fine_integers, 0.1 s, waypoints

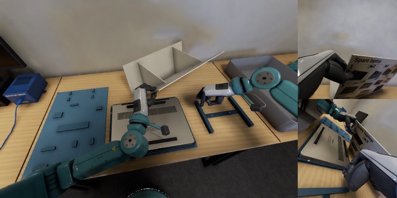R 514 -221 96, 5 13 -99, 31 94 14, 0, tips 21 44 80, 17 48 124, 6 44 75. L 518 -1 172, 81 -45 -38, -58 -48 -66, 0, tips 15 -39 124, 21 -51 126, 4 -51 124. Base. Camera 180 3 529, 63 3 -77, 4 -100 0
51374,-22070,9550,4898,30695,2120,0,2086,4382,8036,1723,4755,12445,589,4358,7469,51810,-83,17202,-19723,15137,-16488,0,1528,-3881,12394,2111,-5054,12572,422,-5143,12447,0,0,0

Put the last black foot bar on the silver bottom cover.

48756,-24575,9446,5089,30692,2185,0,2111,4433,8104,1716,4742,12453,588,4358,7459,51152,3772,18250,-19893,15501,-16658,0,1833,-6674,11069,1824,-2928,11588,482,-4540,12029,3,-20,-3
